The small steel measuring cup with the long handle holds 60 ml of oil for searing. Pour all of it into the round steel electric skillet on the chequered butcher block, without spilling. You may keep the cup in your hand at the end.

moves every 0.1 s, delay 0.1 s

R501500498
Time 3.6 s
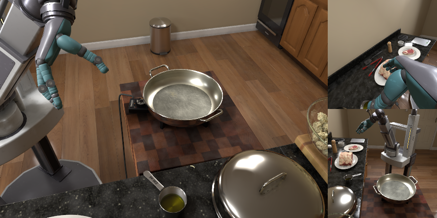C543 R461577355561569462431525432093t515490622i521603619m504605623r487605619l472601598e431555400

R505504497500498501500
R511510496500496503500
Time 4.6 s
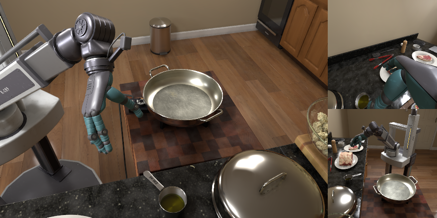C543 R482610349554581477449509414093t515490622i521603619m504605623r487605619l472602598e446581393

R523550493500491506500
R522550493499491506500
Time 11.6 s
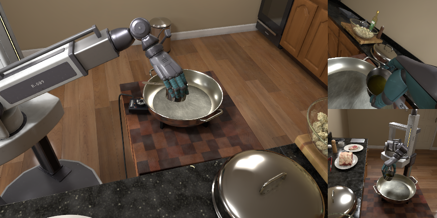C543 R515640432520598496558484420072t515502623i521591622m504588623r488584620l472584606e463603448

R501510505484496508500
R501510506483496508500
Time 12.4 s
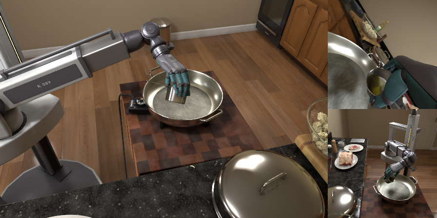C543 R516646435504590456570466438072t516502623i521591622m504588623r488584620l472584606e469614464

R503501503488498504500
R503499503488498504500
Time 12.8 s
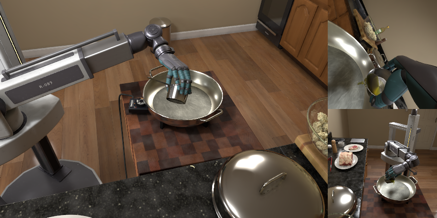C543 R517646436500581441575461447072t516502623i521591622m504588623r488584620l472584606e471618469

R503497503488498504500t500524498m500499500
R503498503488498504500
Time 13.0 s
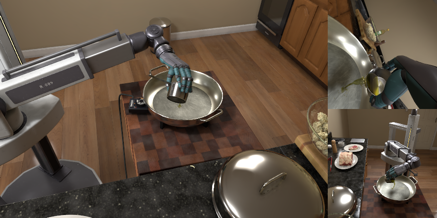C543 R517645437498575434577459451072t516502623i521591622m504588623r488584620l472584606e472620472

R502498503488498504500
R502497503488498504500
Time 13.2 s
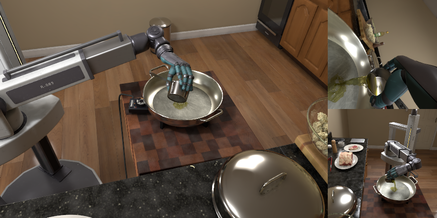C543 R518644438497569427579457456072t515502623i521591622m504588623r488584620l472584606e472623474

R502497503488498504500
R503496503489498504500
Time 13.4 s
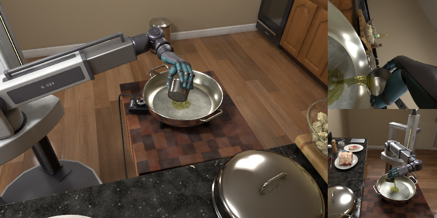C543 R518643438496562421581455461072t514502623i521591622m504588623r488584620l472584606e473625476

R503494504488498504500
R502492504488498503500
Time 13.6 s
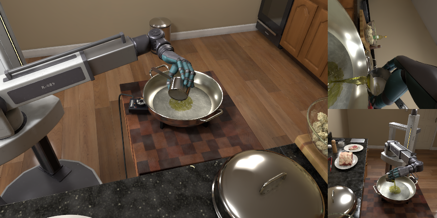C543 R519642439496554416583455466072t514502623i521591622m504589623r488584620l472584606e473627478

R502490503488498503500
R502488503488498503500
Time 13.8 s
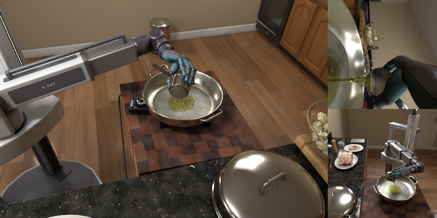C543 R519640440496547412584454472072t514502623i521591622m504589623r488584620l472584606e473628480

R502487503489498503500
R501487503489498503500t503524498
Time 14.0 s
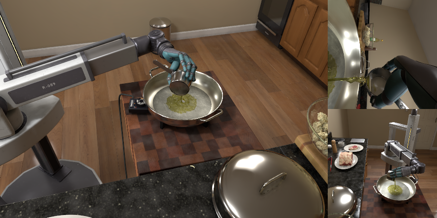C543 R520637441496539408586454477072t514502623i521591622m504589623r488584620l472584606e473629481

R501487503489498503500
R502488503489498503500
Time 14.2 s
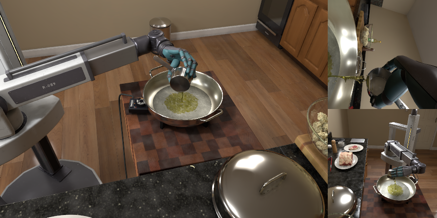C543 R520634442497531405587454482072t515502623i521591622m504588623r488584620l472584606e473629482

R502488502490498502500
R501489502490499502500
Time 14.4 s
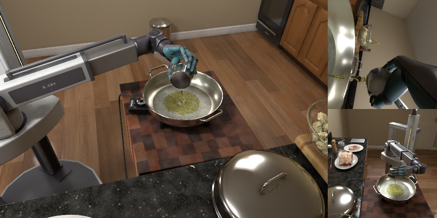C543 R520631443498524403588454487072t516502623i521591622m504588623r488584620l472584606e473630483

R501490502490499502500
R501490502491498502500
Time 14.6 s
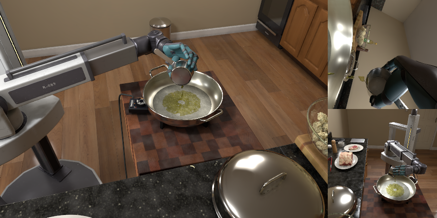C543 R520628444498516401589455491072t516502623i521591622m504588623r488584620l472584606e473631483

R501490502491498502500
R501491501491499502500
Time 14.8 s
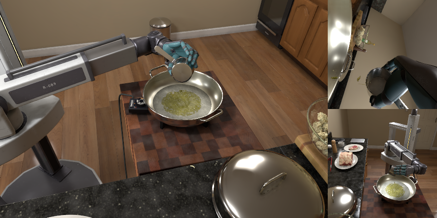C543 R520626444499510401590456495072t516502623i521591622m504588623r488584620l472584606e472631484

R501493501492499502500t501525498i499481501
hold
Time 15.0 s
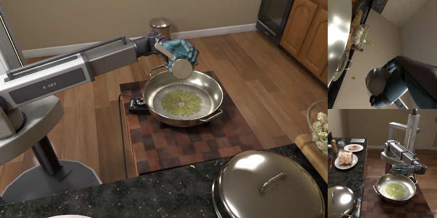C543 R521624445500504400590457498072t516502623i521591622m504588623r488584620l472584606e472632484

R500498499
hold
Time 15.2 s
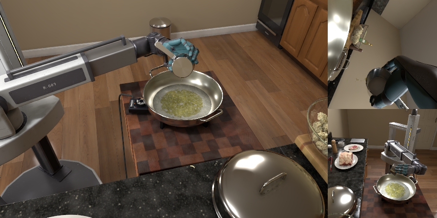C543 R521624445500503400590457499072t515502623i521591622m504588623r488584620l472584606e472632484

hold
hold
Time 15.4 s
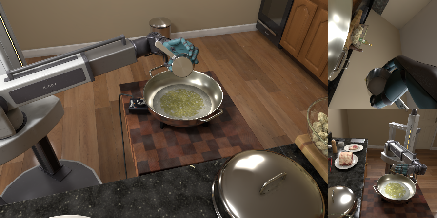C543 R521624445500503400590457499072t515502623i521591622m504588623r488584620l472584606e472632484

hold
hold
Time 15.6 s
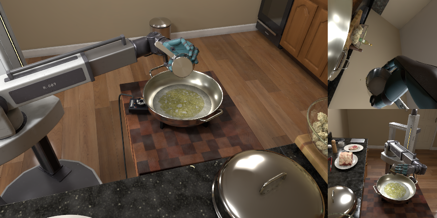C543 R521624445500503400590457499072t515502623i521591622m504588623r488584620l472584606e472632484

R501500497
hold
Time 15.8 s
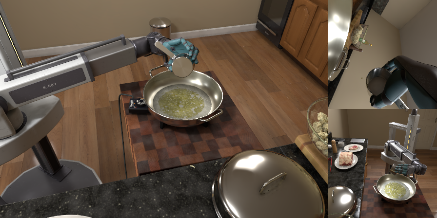C543 R521624445500503400590457499072t515502623i521591622m504588623r488584620l472584606e472632483

hold
hold
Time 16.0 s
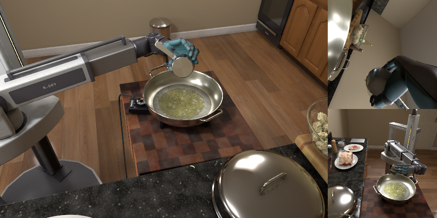C543 R521624445500503400590457499072t515502623i521591622m504588623r488584620l472584606e472632483

hold
R500499499505501499500
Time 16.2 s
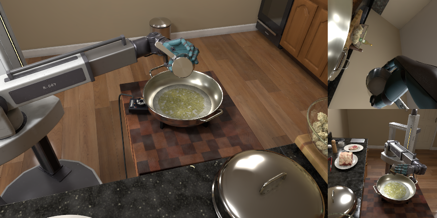C543 R521624445500503400590457499072t515502623i521591622m504588623r488584620l472584606e472632483

R499499499511502498500
R499499498515502497500
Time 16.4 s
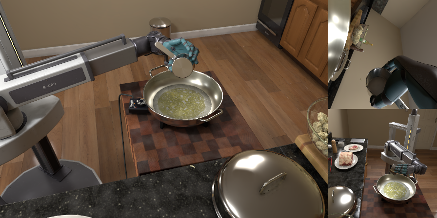C543 R520624445499510401590456494072t515502623i521591622m504588623r488584620l472584606e472629484

R499499498517503496500
R499498498518503496500
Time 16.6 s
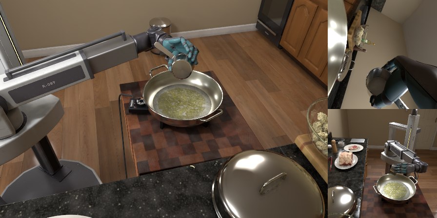C543 R520624445497522403588454487072t515502623i521591622m504588623r488584620l472584606e473625485

R499498498518503496500
R498499497518503495500
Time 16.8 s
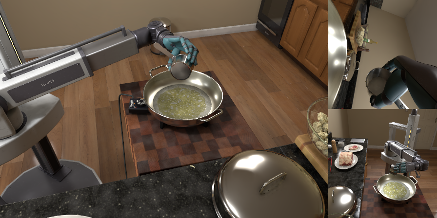C543 R520624445496535406586454479072t515502623i521591622m504588623r488584620l472584606e474620485

R498499497518503495500
R498499498518503495500
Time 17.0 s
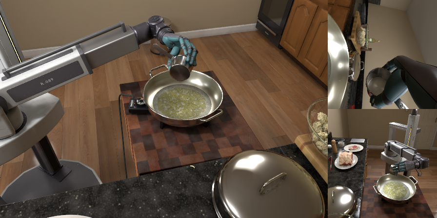C543 R519625444496547412584454471072t515502623i521591622m504588623r488584620l472584606e474615484

R498499498517503495500
R499499497517502495500
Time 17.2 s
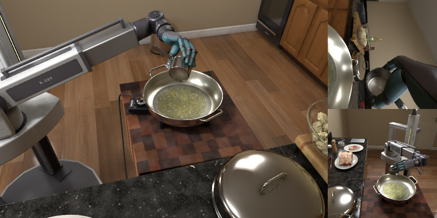C543 R519625445496558419581455463072t515502623i521591622m504588623r488584620l472584606e474611482

R499499497518502495500
R498499497518503495500
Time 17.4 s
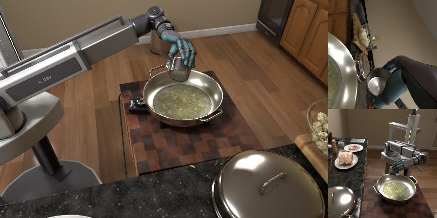C543 R518626445498569427579457456072t515502623i521591622m504588623r488584620l472584606e473606480

R498499496517503494500
R498500496517503494500
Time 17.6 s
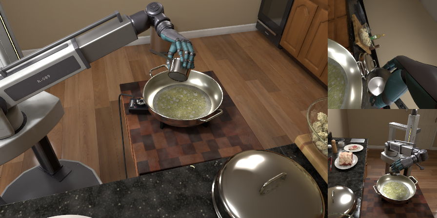C543 R518626444499577437576459449072t515502623i521591622m504588623r488584620l472584606e473603478

R498500496517503494500
R498500496517503494500
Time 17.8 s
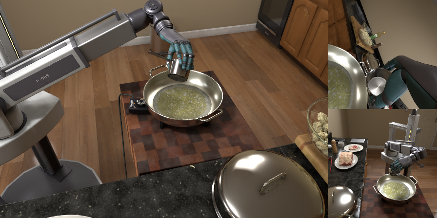C543 R517626444502585447573463443072t515502623i521591622m504588623r488584620l472584606e472600475

R498500496517503494500
R498499496517503493500
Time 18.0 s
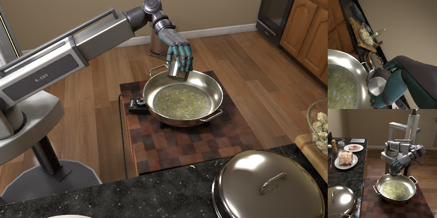C543 R517627444505590458570467437072t515502623i521591622m504589623r488584620l472584606e471597471

R498500496517502493500
R497501495517502493500
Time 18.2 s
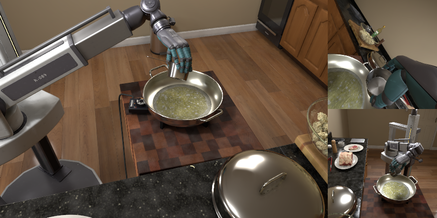C543 R517627444509595469567471432072t515502623i521591622m504589623r488584620l472584606e469595467

R497501495517503493500
R497501496517503493500
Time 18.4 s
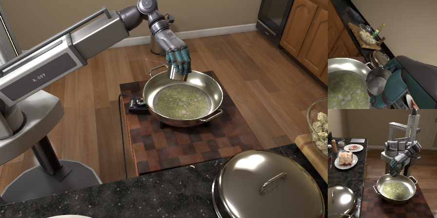C543 R516627444514597481564476427072t515502623i521591622m504589623r488584620l472584606e466594463

R498501496517503492500
R497501496517503492500
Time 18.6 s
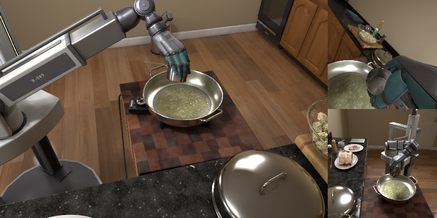C543 R516628444520598493561482423072t515502623i521591622m504589623r488584620l472584606e464593459

R497501495517503492500
R497502495516503492500
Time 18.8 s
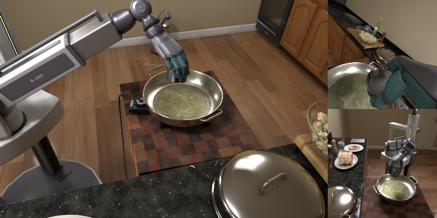C543 R515628444525597505559488420072t514502623i521591622m504589623r488584620l472584606e461593455

R498502496516502492500
R498502497514502493500
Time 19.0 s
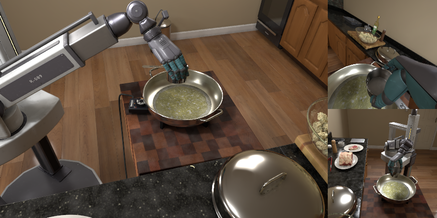C543 R515628444532594515557494418072t514502623i521591622m504589623r488584620l472584606e458594450

R498501497511502495500
R499500497506501497500
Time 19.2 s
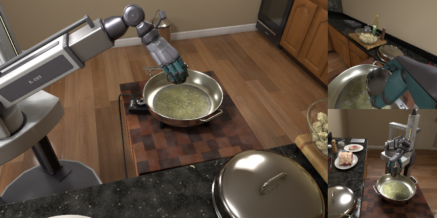C543 R515629444536591522555499417072t514502623i521591622m504589623r488584620l472584606e456595448

hold
hold
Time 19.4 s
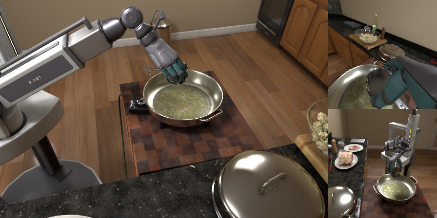C543 R515629443537590524555500416072t514502623i521591622m504589623r488584620l472584606e456595447

hold
hold
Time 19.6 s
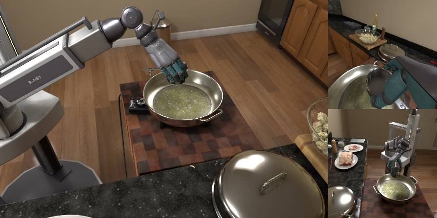C543 R515629443537590524555500417072t514502623i521591622m504589623r488584620l472584606e456595447

hold
hold
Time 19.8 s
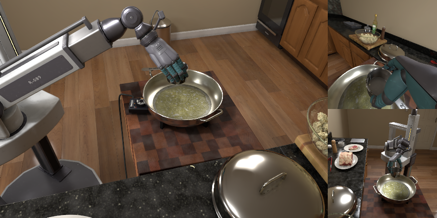C543 R515629443537590524555500417072t514502623i521591622m504589623r488584620l472584606e456595447

hold
hold
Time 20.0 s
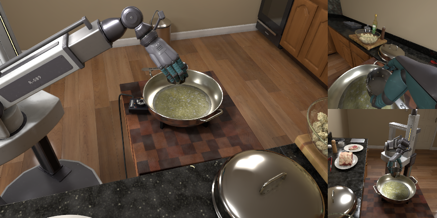C543 R515629443537590524555500417072t514502623i521591622m504589623r488584620l472584606e456595447

Rt503524498i499482501
hold
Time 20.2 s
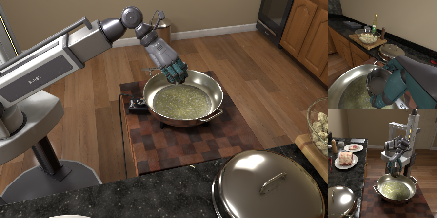C543 R515629443537590524555500417072t514502623i521591622m504589623r488584620l472584606e456595447

hold
hold
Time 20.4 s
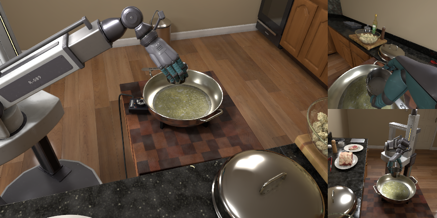C543 R515629443537590524555500417072t515503623i521591622m504589623r488584620l472584606e456595447

hold
hold
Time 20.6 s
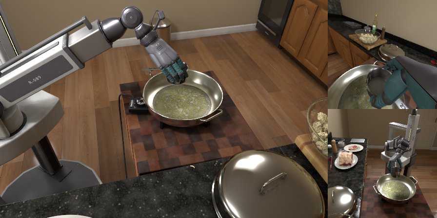C543 R515629443537590524555500417072t515502623i521591622m504589623r488584620l472584606e456595447

hold
hold
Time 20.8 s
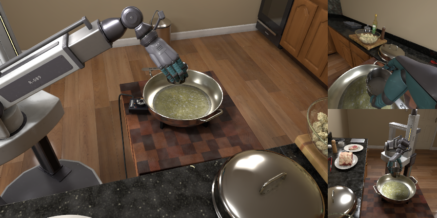C543 R515629443537590524555500417072t515502623i521591622m504589623r488584620l472584606e456595447

hold
hold
hold
hold
hold
hold
hold
hold
hold
hold
hold
hold
hold
hold
Rt504524498
hold
hold
hold
hold
hold
Rt501524498
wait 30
Rt501524498
hold
hold
hold
hold
hold
hold
hold
hold
hold
hold
hold
hold
hold
hold
Rt503524498
done
